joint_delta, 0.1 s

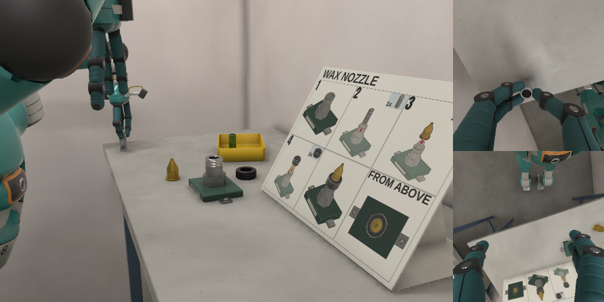R joints 139 57 -52 107 127 -115 4, 361 -89 259, 0 0 -100, 0 100 0, 126, tips 0 -75 146, 12 74 147, -12 74 147. L joints 126 143 -91 121 104 -95 90, 271 529 57, 0 0 -100, -10 -99 0, 10, tips 0 14 145, 12 -14 146, -12 -14 146. Torso joints 347. Base. Camera 491 -750 342, 7 96 -27, 100 -8 -2

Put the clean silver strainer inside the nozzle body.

L501498501498501499501490t500487494i500512495m500510496 B500500500
